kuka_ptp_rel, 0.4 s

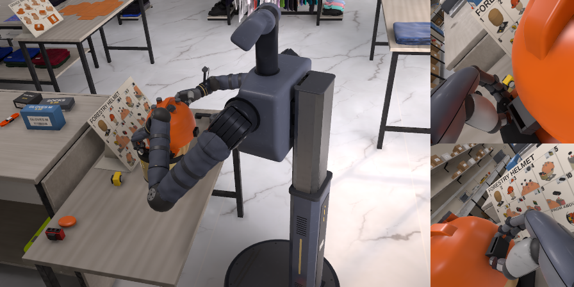R joints 36 48 -46 77 144 -49 -10, 563 -164 224, -26 95 -18, 96 27 1, 29, tips 16 24 124, 25 68 126, 5 68 126, -10 43 56, -22 42 51. L joints 37 29 -44 118 16 -97 55, 526 133 194, 6 -1 -100, -99 -10 -5, 21, tips 15 -28 124, 24 -64 126, 7 -65 125, -10 -40 66, -21 -39 59. Torso joints 735. Base. Camera -478 1105 1163, 46 -67 -58, -86 -51 -9

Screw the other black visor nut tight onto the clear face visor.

R: GRIP(14.4)
L: PTP_REL {A1 -0.36, A2 5.98, A3 2.03, A4 -0.13, A5 12.38, A6 12.66, A7 -14.88}
L: GRIP(2.7)
L: SET_thumb({thumb_x 0.9, thumb_y -11.6, thumb_z -4.3})
L: SET_index({index_x -1.5, index_y 7.2, index_z -2.5})
L: SET_middle({middle_x -0.2, middle_y 7.2, middle_z -2.4})
L: SET_ring({ring_x 0.0, ring_y -0.1, ring_z -4.1})
L: SET_little({little_x 0.6, little_y -0.1, little_z -3.7})
